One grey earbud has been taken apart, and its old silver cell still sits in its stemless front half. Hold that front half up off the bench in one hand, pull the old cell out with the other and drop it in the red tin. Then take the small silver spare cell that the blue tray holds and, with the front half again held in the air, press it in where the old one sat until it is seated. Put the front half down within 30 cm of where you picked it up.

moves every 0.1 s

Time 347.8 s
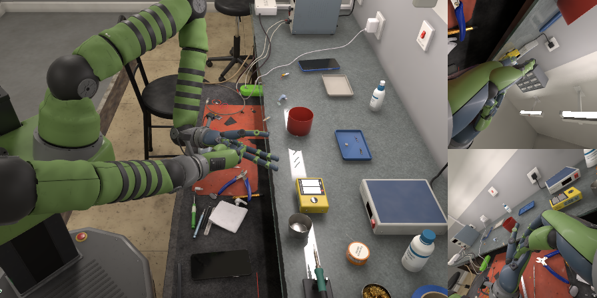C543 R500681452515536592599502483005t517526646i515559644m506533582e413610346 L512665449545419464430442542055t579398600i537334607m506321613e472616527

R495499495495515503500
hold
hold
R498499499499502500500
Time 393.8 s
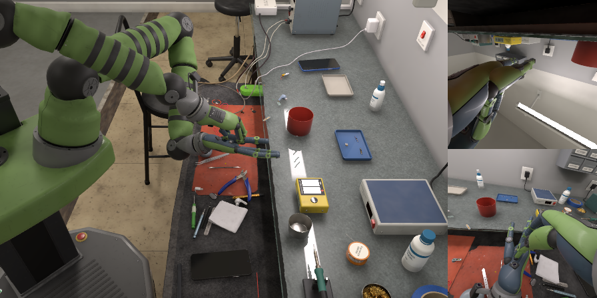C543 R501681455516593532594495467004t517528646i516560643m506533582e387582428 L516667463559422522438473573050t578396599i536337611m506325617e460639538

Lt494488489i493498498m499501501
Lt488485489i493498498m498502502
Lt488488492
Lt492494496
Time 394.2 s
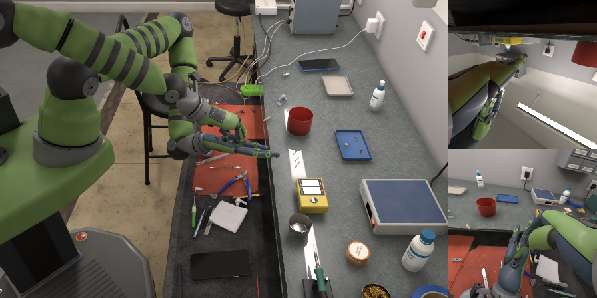C543 R501681455516593532594495467004t517528646i516560643m506533582e387582428 L516667463559422522438473573035t568381587i528335609m504326619e460639538

Lt495497498
hold
hold
hold
Li500501501
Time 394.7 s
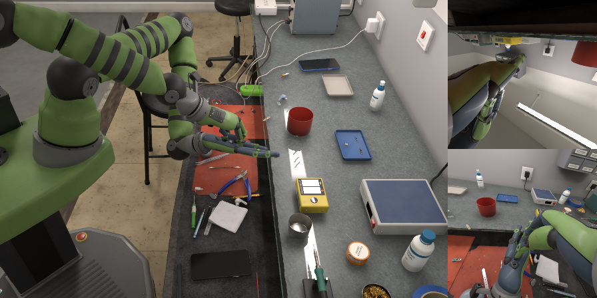C543 R501681455516593532594495467004t517528646i516560643m506533582e387582428 L516667463559422522438473573033t563378585i528335609m504326619e460639538

Lt504503502i502501501m500499499
Lt510509507i506500500m501498498
Lt512513509i508499498m501496496
Lt511513510i507499498m502496496
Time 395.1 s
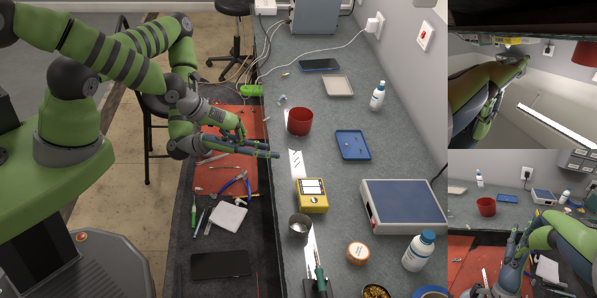C543 R501681455516593532594495467004t517528646i516560643m506533582e387582428 L516667463559422522438473573044t573388592i534335609m505323615e460639538

hold
Lt504507505
Lt501504504
Lm500499498
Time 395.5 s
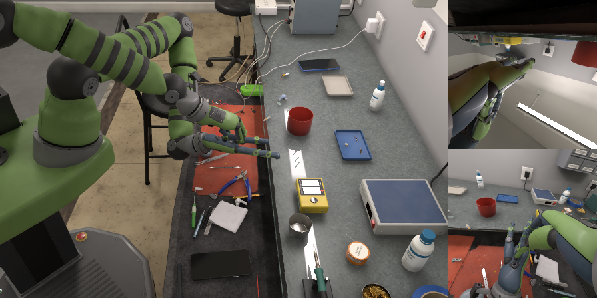C543 R501681455516593532594495467004t517528646i516560643m506533582e387582428 L516667463559422522438473573053t578397599i537334608m506323615e460639538

hold
hold
R500499500498498502500t499495498i500498500
R501499500496496504500
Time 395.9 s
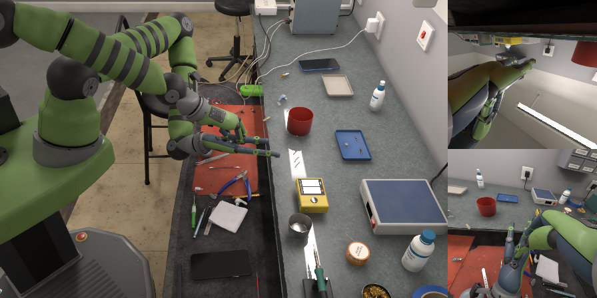C543 R501681455515594532595495468003t517528646i516560643m506533582e387582428 L516667463559422522438473573053t578397600i537334608m506325618e460639538

R502500501494494506500
R503500501494494507500
R502500500495495507500
R501499499496496505500
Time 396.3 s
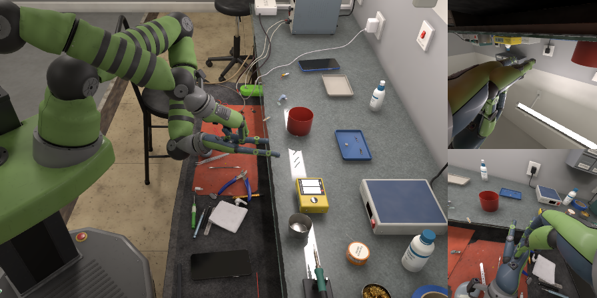C543 R501681455506596526597501474001t517530646i516559643m506533582e389584426 L516667463559422522438473573053t578397600i537334608m506325618e460639538

R500499499
Rt498494499
R499500500499499501500
hold
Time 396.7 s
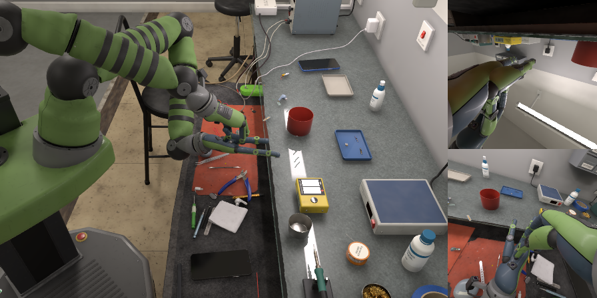C543 R501681455504597525597502476002t517529646i516559643m506533582e390584425 L516667463559422522438473573053t578397600i537334608m506325618e460639538

hold
Rt499498499i500498501
R499499499t499500499i500499500m500501500
Rt499503499i500496499m500500498
Rt498497499i499496500m500501500
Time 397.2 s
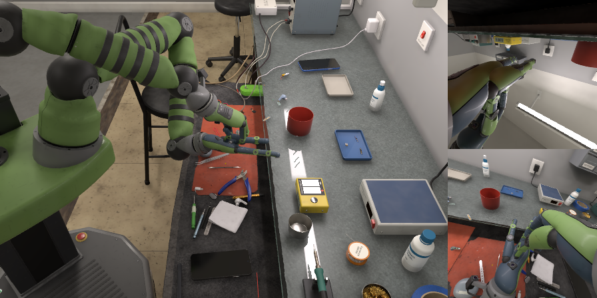C543 R501681455503597524597503476000t517531646i516558644m506534582e391585425 L515667463559422522438473573053t578397600i537334608m506325618e460639538

Ri499496500m500500501
Rm500500501
Rt499495499
Ri500497499
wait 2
R499500500
R499501501 Lm500496495
R499501501502500499500
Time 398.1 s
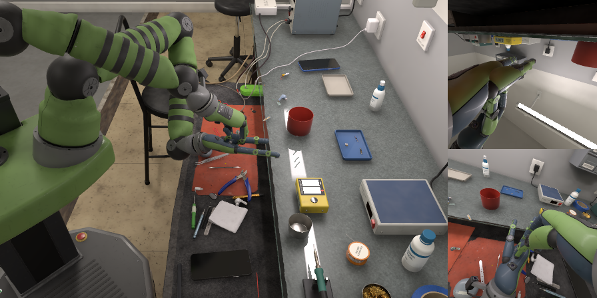C543 R502681455503597524597503476000t517531646i515555644m506534582e391585425 L515667463559423522438473574053t578397600i537334608m506325618e460639538

R498501500505500498500
R498502499507500497500
R498502498509501497500
R498502499509501497500
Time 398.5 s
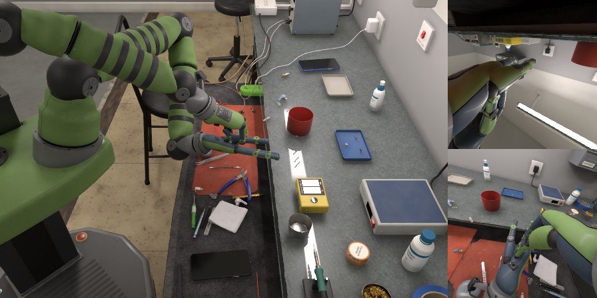C543 R502682455506595530597501476000t517531646i515554643m506534582e391583423 L515667463559422522438473573054t578397600i537334608m506321613e460639538

R498501499508501498500t498495500 Lt501501500
R499501499506500498500t497494500i500499500
hold
Rt498497499 Lt500500499
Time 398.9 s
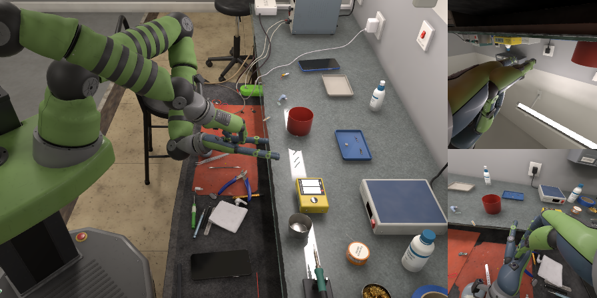C543 R502682456508593537597501475001t516528646i515553643m506533582e393581418 L515667463559422522438473573055t579398600i537334608m506321613e460639538

Ri500501500
hold
hold
R499500500501498501500t498496499i500501501
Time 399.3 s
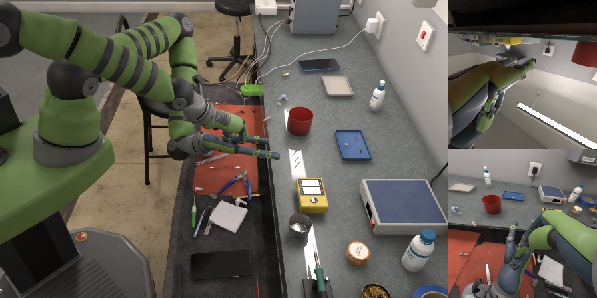C543 R502682456508592537597501476000t516529646i515554643m506533582e393581418 L516667463559422522438473573055t579398599i537334608m506321613e460639538

R499500499501496501500t498495499 L498498499500500499500
R500500499503492502500i500501501 L497497499501500497500
R501500498504489502500t497494499 L496496499502500495500t500500501
R502500498505486503500 L496496499502500494500
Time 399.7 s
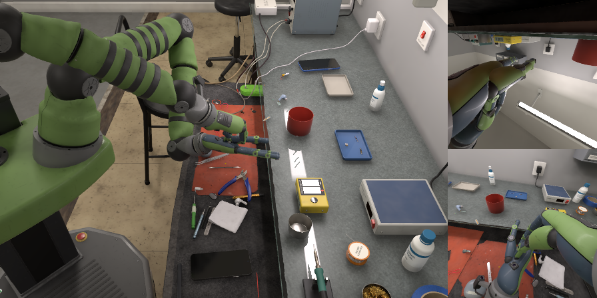C543 R502682456505592539598503480000t516529646i516555644m506533582e397580411 L515666463558421521437474573055t579398599i537334608m506321613e460640538

R503500498506484503500t497494499i499501500 L495496499502500493500
R503500498506483503500 L495496499502500493500t499499500
R503499498506483503500 L495496499502500493500
R502499498505485503500t496494499 L496496499502500494500
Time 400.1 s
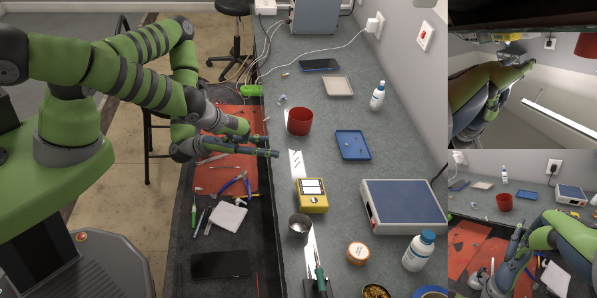C543 R502682456494589544600507499001t516527646i515555644m506533582e404583395 L513665462551416520435478573055t579398600i537334608m506321613e461641537

R502499498504487502500m500501501 L496497499502500495500
Ri500502500 L497498499501500496500
hold
R499499499t497495498i500501500
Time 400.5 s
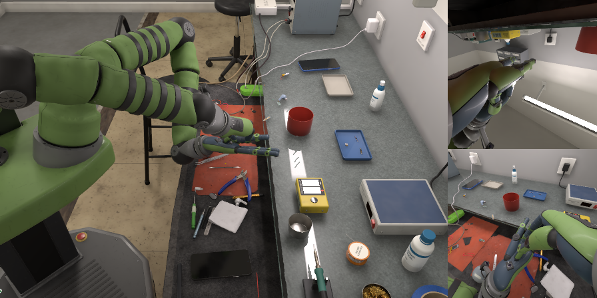C543 R503682455488588546599508510003t515526646i515556644m506533582e408588387 L513665462547414519434480572054t578397600i537334608m506321613e461642537

Ri500499500
Ri500499500
hold
hold
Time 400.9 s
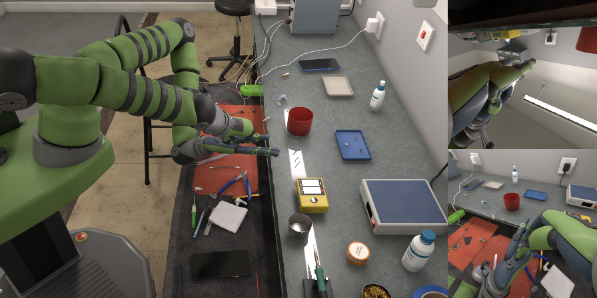C543 R503682455488588546599508511002t515528646i515556644m506534583e409588387 L512665462546413519434480572054t578397600i537334608m506321613e461643537

Rm500501501
Rt498493498
hold
hold
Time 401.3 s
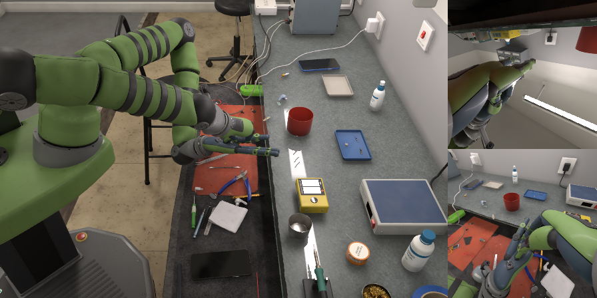C543 R503682455488588546599508511002t515528646i515556644m506534583e409588387 L513665462546413519434480572054t578397600i537334608m506321613e461643537

Rt498487497i500505500
Rt498486497m499500501
Rt498485497i500504500
Rt500491497
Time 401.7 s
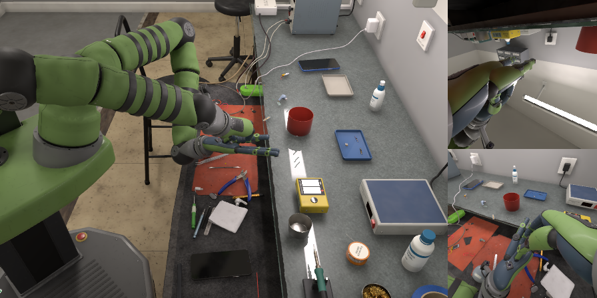C543 R503682455488588546599508511007t515525646i516560644m505533583e409588387 L512665462547413519434480572054t578397600i537334608m506321613e461642537

Rt500493497m500501501
Rt500494497
Rt499494498
Rt499493498
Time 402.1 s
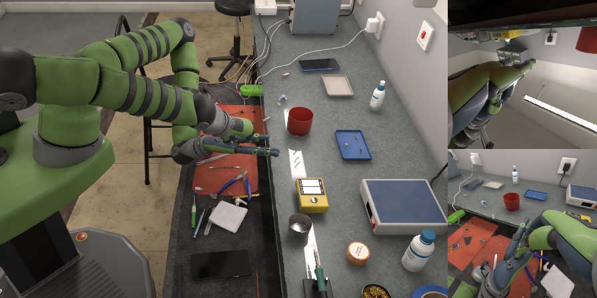C543 R503682455488588546599508511004t517529646i516561644m505534584e409588387 L513665462547413518434480572054t578397600i537334608m506321613e461642537

hold
hold
R496499501500505499500
R495499501499509498500
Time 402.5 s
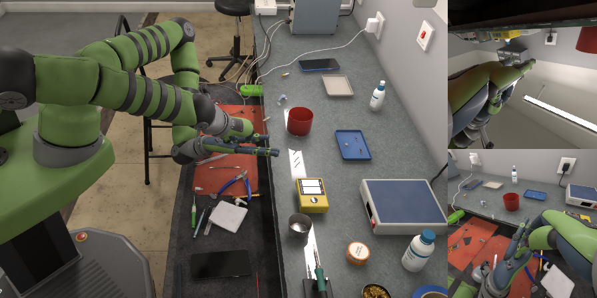C543 R502682455489588547599508509004t517529646i516561644m505534584e408588387 L513665462547413518434480572054t578397600i537334608m506321613e461642537

R494500501499509498500t499493499
R496500500
hold
R499501499
